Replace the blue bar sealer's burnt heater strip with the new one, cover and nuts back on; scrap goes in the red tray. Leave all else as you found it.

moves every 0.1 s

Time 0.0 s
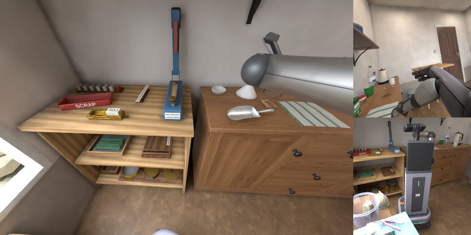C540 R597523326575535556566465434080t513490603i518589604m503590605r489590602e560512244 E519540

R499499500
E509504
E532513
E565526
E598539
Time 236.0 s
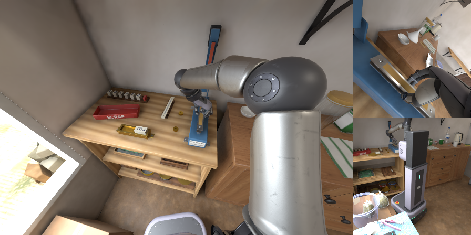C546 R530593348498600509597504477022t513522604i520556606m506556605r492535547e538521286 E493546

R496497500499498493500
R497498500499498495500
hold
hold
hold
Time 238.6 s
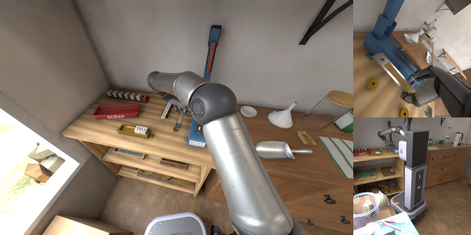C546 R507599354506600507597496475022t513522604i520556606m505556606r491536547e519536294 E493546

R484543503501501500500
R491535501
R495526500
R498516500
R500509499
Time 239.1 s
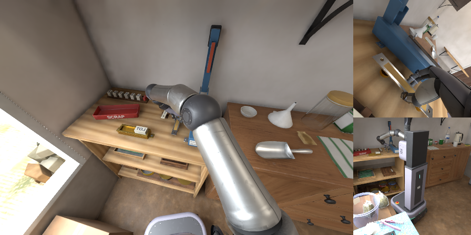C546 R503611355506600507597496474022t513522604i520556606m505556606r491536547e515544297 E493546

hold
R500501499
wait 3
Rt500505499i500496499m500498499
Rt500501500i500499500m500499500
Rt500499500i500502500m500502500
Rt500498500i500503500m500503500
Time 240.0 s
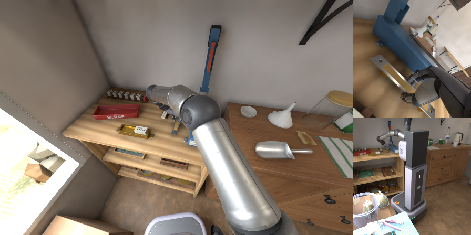C546 R503612355506600507597497474024t513520605i520556606m505557606r491536547e515545297 E493546

Rt500496500i500504500m500505500
Rt500494500i500507500m500507500r500499502
Rt500496500i500505500m500505500r500499504
hold
Rr501499505
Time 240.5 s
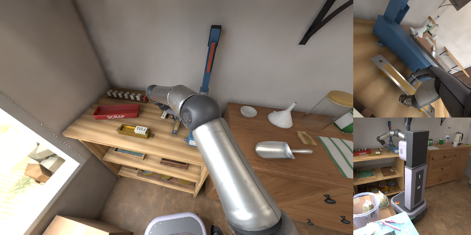C546 R503612355505600507597497474036t512515605i520563606m505564606r491535550e515545297 E493546

Rr501499504
R500497499r500499504
R500493499r500499503e504498501
R501484499
R504473498499500500500
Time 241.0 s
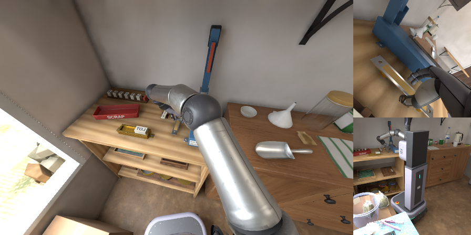C546 R504610355505600507597497474036t512515605i520563606m505564606r492534555e516544297 E493546

R509461497
R515452496499499501500
R523452494498499501500
R533458491497498501500
R543471489496498501500e534470488
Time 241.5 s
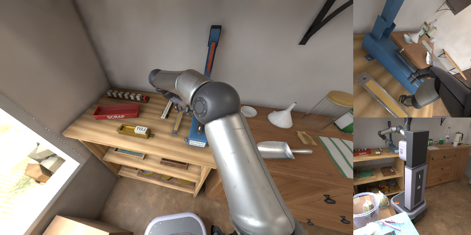C546 R510593354504600505597497476036t512515605i520563606m505564606r492534555e521533293 E493546

R551484488496498501500e540473489
R551497488496498501500t500501500i500499500m500499500
R543508490496498501500
R530514492
R516518495
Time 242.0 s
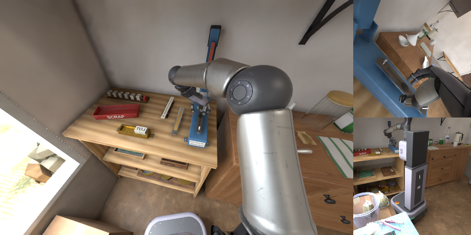C546 R529592349503600500598497478035t513516605i520563606m505563606r492534555e535525289 E493546

R507516497
R502513499
hold
hold
hold
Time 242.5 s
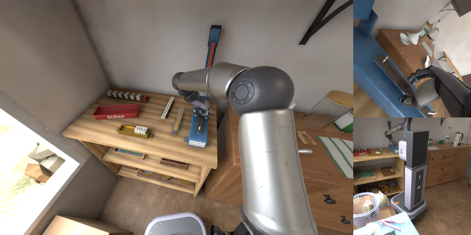C546 R531597349503600499598497479034t513516605i520563606m505563606r492534555e536526290 E493546

R499500499t500504500i500495500m500495500
Rt500511500i500494500m500489500
Ri500494500m500494500
Rt500505500i500493500m500493499
Rt500500499i500498500m500498499
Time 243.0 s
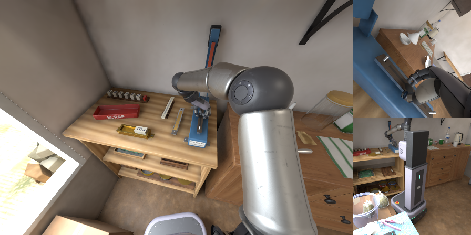C546 R531597349503600500598497479020t513524605i520556606m505556606r492534555e536526290 E493546

Rt500503499i499497499m500495498
Rt501509497i499497498m500495498r500500498
Rt501512497i499496499m500494498
Rr500500497
Ri500496499m500494498
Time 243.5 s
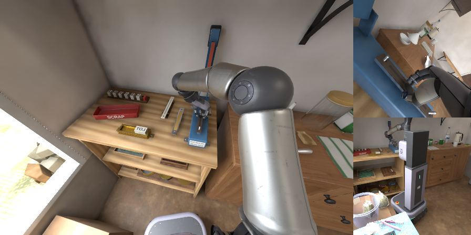C546 R531597349503600500598497479018t513524604i520555605m505554605r492534553e536526290 E493546

Rr500500498
Rr500500498
Rr500500498
hold
Rr500500498
hold
R500498500500499500500
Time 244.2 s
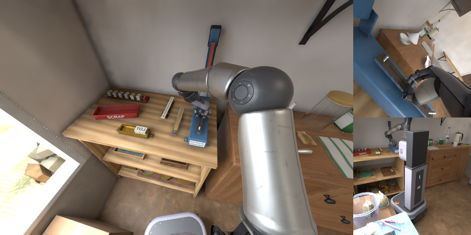C546 R531597349503600500598497479018t513524604i520554605m505554605r492534549e536526290 E493546

R500496500r500501498
R500492500
R500491500
R499491499
R499493499r500501499
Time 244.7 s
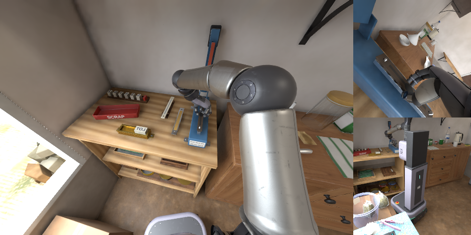C546 R531595349503600500598497479018t513524604i520554605m505554605r492535547e536525290 E493546

hold
hold
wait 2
R500496499
R500493499
R500487499e503498498
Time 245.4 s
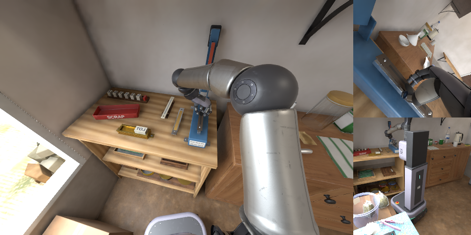C546 R531593349503600499598497480018t513524604i520554605m505554605r492536547e536525289 E493546

R499482499e503497497
R499480500
R499481499
R499487499
hold
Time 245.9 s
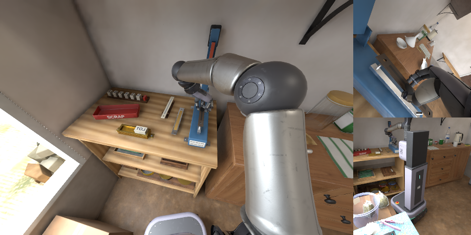C546 R531586349503600499598497479018t513524604i520554605m505554605r492536547e536523288 E493546

hold
hold
hold
B500500502
B500500508
B499500518
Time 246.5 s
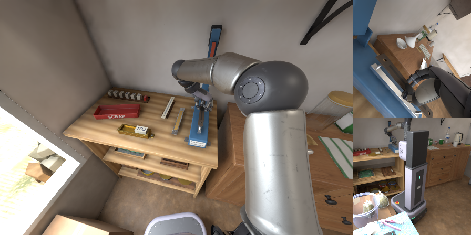C546 R531586349503600499598497479018t513524604i520554605m505554605r492536547e536523288 E493546

B499500528
B499501538
B498501546
B498501554
B498500561
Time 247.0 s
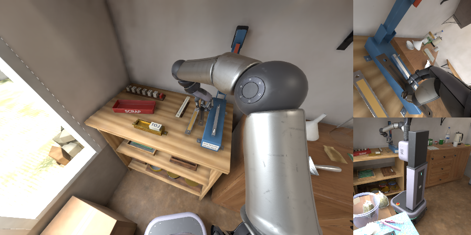C546 R531586349503600499598497479018t513524604i520554605m505554605r492536547e536523288 E493546

B498501567
B497501572
B497501577
B497501580
B497501582
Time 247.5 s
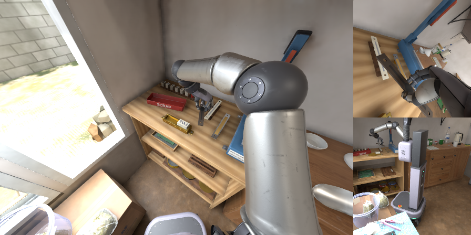C546 R531586349503600499598497479018t513524604i520554605m505554605r492536547e536523288 E493546

B497501583
B497501583
B497501581
B497501578
B497500574
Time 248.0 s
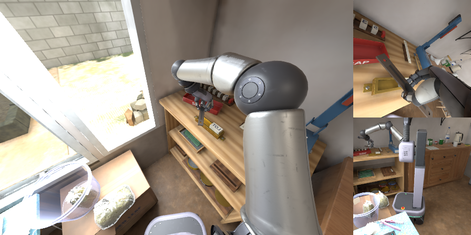C546 R531586349503600499598497479018t513524604i520554605m505554605r492536547e536523288 E493546

B497500570
B498501564
B498501557
B498501549
B498500541
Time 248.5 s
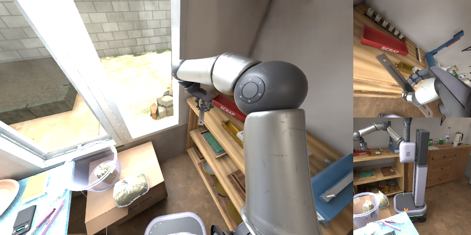C546 R531586349503600499598497479018t513524604i520554605m505554605r492536547e537523287 E493546

B499500532
B499500523
B500500513
hold
hold
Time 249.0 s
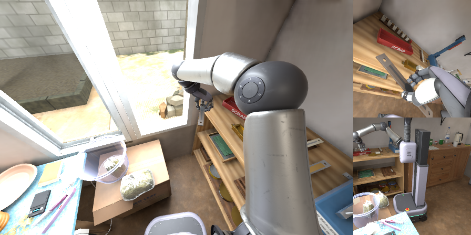C546 R531586349503600499598497479018t513524604i520554605m505554605r492536547e536523288 E493546

hold
hold
R506499502500497500500
R516500506500494500500
R532501512500488500500
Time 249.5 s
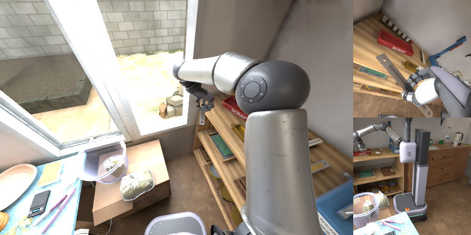C546 R533586350503600499598497482018t513524604i520554605m505554605r492536547e538523287 E493546

R545501517500483500500
R556502521500479500500e536499496
R562502523500477500500e541501496
R565503524500475499500e543504496
R566502525500475499500e542506495
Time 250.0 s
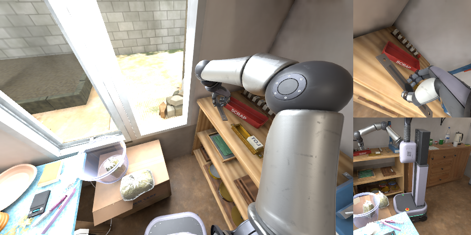C546 R554587358502600500599498510018t513524604i520554605m505554605r492536547e551523286 E493546

R565502525500475499500e541510495
R565503525500475500500
R564505525500475499500
R562508523500476499500
R555516521500479499500
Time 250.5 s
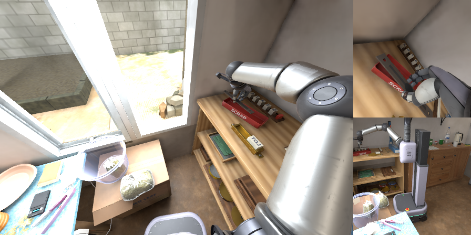C546 R581589369503600500590498544018t513524604i520554605m505554605r492536547e567528285 E493546

R546523517500483499500
R533525512500487499500
R521522508500492500500
R511513504501495500500
R504507501
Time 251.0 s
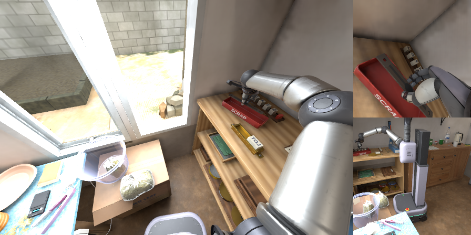C546 R594598374503600500581498559018t513524604i520554605m505554605r492536547e574535286 E493546

Re504503500
hold
hold
hold
hold
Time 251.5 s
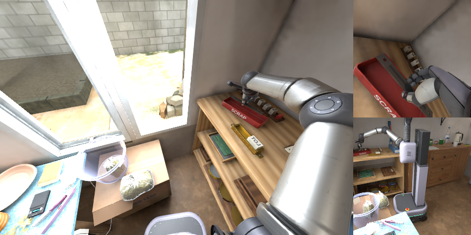C546 R595599374503600501580497560018t513524604i520554605m505554605r492536547e575536286 E493546

R502504497500501500500
R504511496
R505520495
R505527495500501500500
R503529496
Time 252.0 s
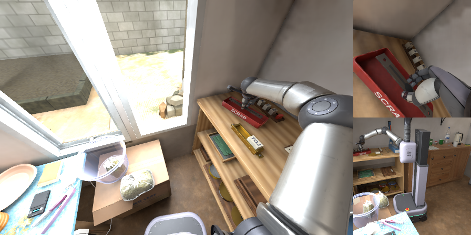C546 R597606373503600500581497559018t513524604i520554605m505554605r492536547e575537287 E493546

R501526498
R500519499
R499512499
R499506499
hold
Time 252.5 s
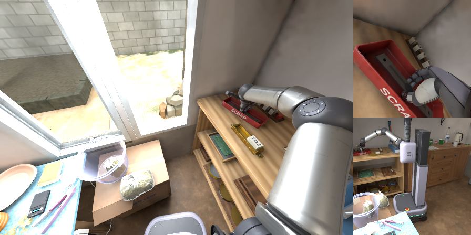C546 R597613373503600500581497558018t513524604i520554605m505554605r492536547e575540288 E493546

hold
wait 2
Rt501506499i500498500m500497499
Rt501500500i500499500m500499500
Rt500498500i500502500m500502500
Rt500497500i500503500m500503500
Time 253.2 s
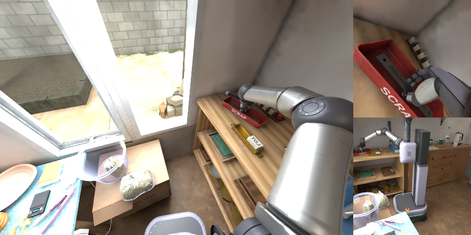C546 R597613373503600500581497558020t513522604i520555605m505555606r492536547e575540288 E493546

Rt499497500i500503500m500503500
hold
Rm500502500
hold
R499497499
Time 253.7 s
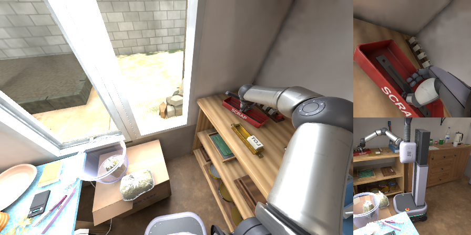C546 R597613373503600500581497558024t513521604i520558605m505557606r492536547e575540288 E493546

R499493499
R500484498500501500500t500492500i500506500m500509500r500499503e504497496
R501475497500503500500t500493500r500499504
R505467493500506500500t500495500m500506500r500500506
R509463487500512500500m500501500r500499505
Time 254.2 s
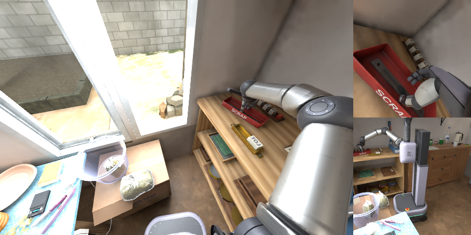C546 R597606372503600500583497556038t512514604i520564605m506565606r492535550e576538286 E493546

R513466481500517500500r500499504
R516473477500521500500r500499503
R518482475500524499500
R519490474500525499500e502495495
R520495474500526499500
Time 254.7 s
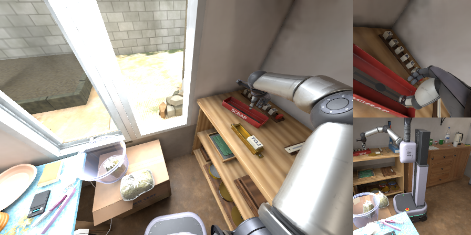C546 R604596364503600500595497531038t512514604i520564605m506565606r492534555e575533283 E493546

R520498473500525500500
R520499473500525500500
R519499473500525500500
R519499474500525499500
R519499474500525499500
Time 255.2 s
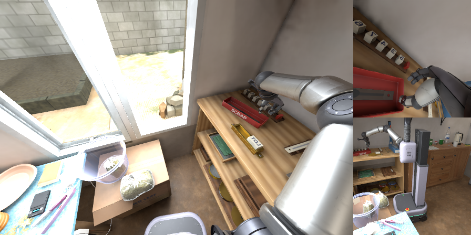C546 R612596353503600499600497495038t512514604i520564605m506565606r492534555e577532281 E493546

R520499474500525500500
R520499474500526500500
R520499474500526500500e508507499
R519499473500525499500
R519499473500525500500
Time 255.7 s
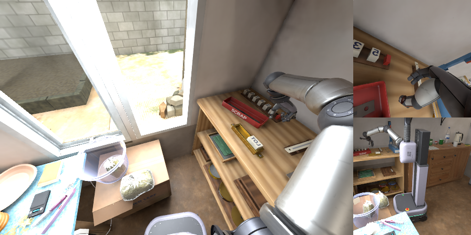C546 R621596343502600498592497460038t512514604i520564605m506565606r492534555e579534281 E493546

R519499473500525500500
R519499474500525500500
R520499474500525499500
R520499474500525499500
R520499473500526499500
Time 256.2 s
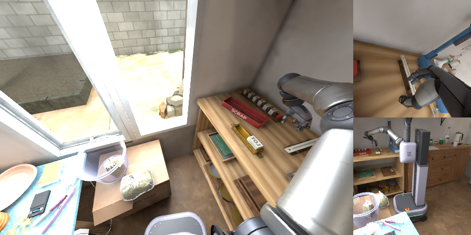C546 R629596332502600498572497431038t512514604i520564605m506565606r492534555e582537281 E493546

R519500473500526500500
R519501473500525500500
R519502474500524500500
R518505475500524500500
R516506478500521499500
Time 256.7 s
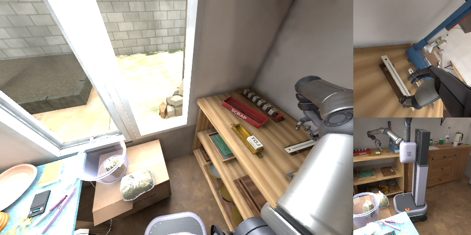C546 R637597322501600497544497410038t512514604i520564605m506565606r492534555e585542281 E493546

R512507483500516500500
R507505488500511500500
hold
hold
hold
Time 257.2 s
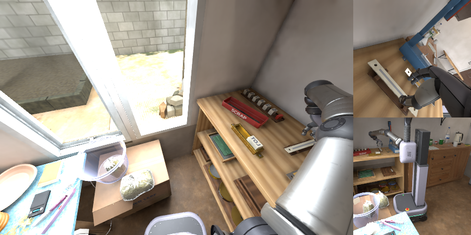C546 R640599317501600497529497404038t512514604i520564605m506565606r492534555e587546281 E493546

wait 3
R500499500
hold
R499499501
R499499500
hold
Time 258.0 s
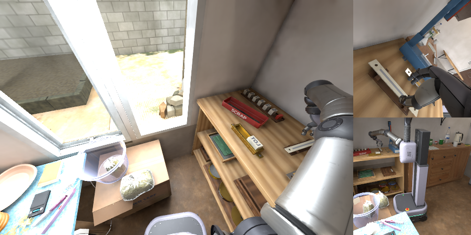C546 R641600317501600497529497404038t512514604i520564605m506565606r492534555e587547281 E493546

hold
R501503499i499499500m500499500
R503509498t501505499i499497499m500497499
R504517497500501500500t500502500i500499500m500498500
R505523497t500504500i500498500m500498500e506515501
R504524497t500500501i500501500m499500500
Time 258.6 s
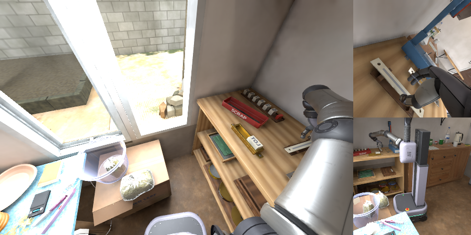C546 R642605317501600497528497404033t513517604i520562605m505562605r492534555e588549282 E493546

R503522498m499500500
R501515499t500499500m500501500
R500510499
Rm501500500
hold
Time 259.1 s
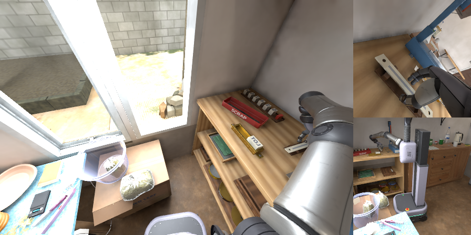C546 R643611316501600497528497404034t512516604i520563605m505563605r492534555e589553282 E493546

hold
Rt500504500i500497500m500496500
Rt500511500i500489500m500489500
Rt500508500i500491500m500492500
Rt500504499i500499500m500498499
Rt501508498i500498499m499497498r500500498
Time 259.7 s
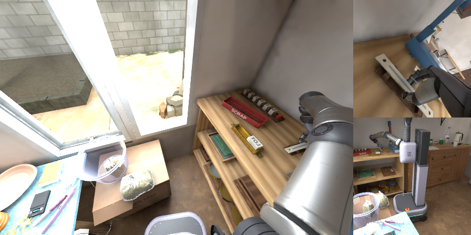C546 R643611316501600497528497404020t512523605i520556605m506555605r492534555e589553282 E493546

Rt501511497i499497499m499496498
Rr500500497
R498495499i499495499m500494499
R498490499r500500498
R499483499m500494498r500500498
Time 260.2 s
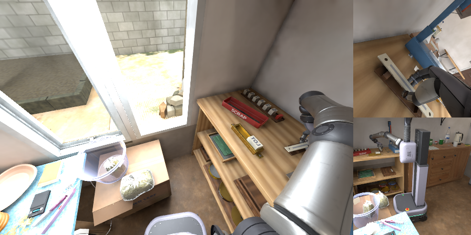C546 R643610316501600497528497404018t513525604i519556605m505555605r492534552e589552282 E493546

R499478499i500495499r500500498
R499478500
R499481499m500495498r500500498
R499488499
R499493499
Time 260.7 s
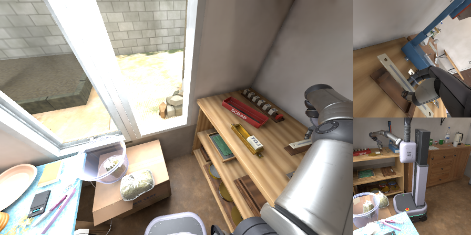C546 R643603316500600497528497404018t513525604i520555605m505555605r492534549e589550282 E493546

Rt500510497r500501498
hold
hold
R495493501
R490487502500498499500r500501500
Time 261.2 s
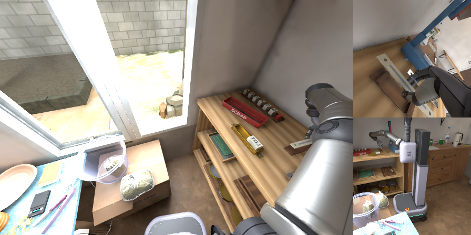C546 R643602316500600497528497404018t513525604i520555605m505555605r492535547e588549282 E493546

R480478505500495499500
R470473507500492500500
R459473511500488500500e490465486
R450478513500486500500
R443485516500484500500
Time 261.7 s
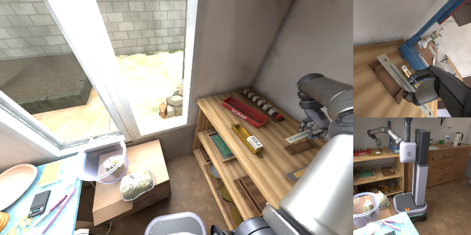C546 R631593320501600497539497408018t513525604i520555605m505555605r492536547e585537278 E493546

R440490517500483500500
R438492517500482500500e481476495
R438493517500482500500e481480497
R438493517500482500500
R438493517500483501500
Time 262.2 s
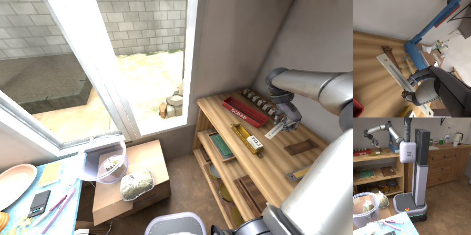C546 R606590328503600498561496421018t513525604i520555605m505555605r492536547e577527276 E493546

R438493518500483501500
R437493518500483501500e476489506
R437494518500482500500e475491507
R438494517501482500500e474492508
R438494517501482500500e472493509
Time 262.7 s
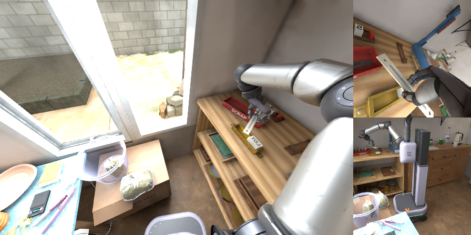C546 R581587335503600498578497438018t513525604i520555605m505555605r492536547e566522279 E493546

R438494517500482500500e471495510
R438493517500482501500e470497511
R438494517500483501500e468499511
R438493518500483501500e467500511
R438493517500483500500e466502512
